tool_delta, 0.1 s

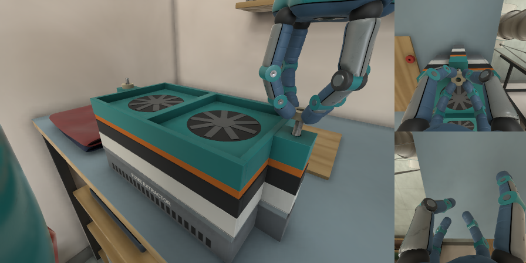R 313 16 43, 0 100 0, 100 0 10, 20, tips 0 -20 123, 75 0 122, 0 14 124, -32 0 123. L 106 60 174, 0 100 -1, 8 -1 -100, 19, tips 0 13 123, 16 0 123, 0 -19 124, -14 0 123. Base. Head 47 27. Camera 244, 0 45 89, 100 0 0

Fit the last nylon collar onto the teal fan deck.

R500500500500500500501t500500500i500500500m500500500r500500500 L500500500500500500485t500492496i487498494m502517492r511498495 B500500500 E499500
